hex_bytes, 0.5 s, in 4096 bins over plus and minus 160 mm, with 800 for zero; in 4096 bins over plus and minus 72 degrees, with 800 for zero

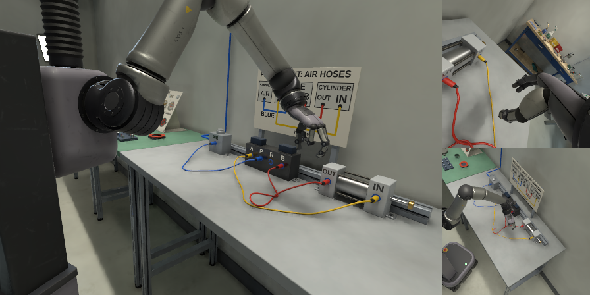R 235 149 583, 7 100 4, 53 0 -84, 52, tips 12 7 104, 20 72 106, 5 72 105, -8 34 55. Base. Camera 319, 1 26 97, 100 -5 0

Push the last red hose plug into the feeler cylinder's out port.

7BF80E7BE80080080041A800800800800800800800800800800800800800800800
